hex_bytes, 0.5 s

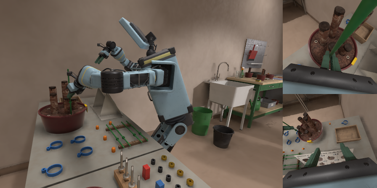R -395 96 1433, -53 77 -36, -57 0 83, 64. L -455 289 975, -63 71 32, 45 0 89, 7. Base. Camera 1301, 1 25 97, 100 -4 0

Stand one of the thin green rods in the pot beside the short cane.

8008008008008008006A26388029C4800800800FED800800800
